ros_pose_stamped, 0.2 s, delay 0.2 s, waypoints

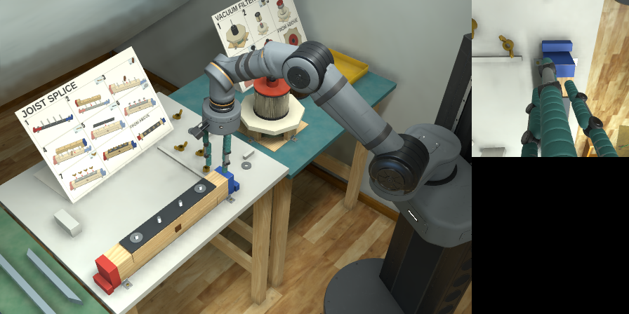R 492 -305 110, 6 -2 -100, -93 36 -6, 44. Base. Camera 820 678 1107, -26 -68 -69, -93 36 -1
pose: {position: {x: 0.4921, y: -0.3050, z: 0.1102}, orientation: {x: -0.565, y: 0.824, z: -0.023, w: 0.018}}
gripper: {position: 0.0443}
base: {forward: 0.0000, left: 0.0000, turn_left: 0.000}

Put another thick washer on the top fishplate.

pose: {position: {x: 0.4170, y: -0.3475, z: 0.0696}, orientation: {x: -0.558, y: 0.830, z: -0.015, w: 0.007}}
base: {forward: 0.0000, left: -0.0003, turn_left: 0.000}
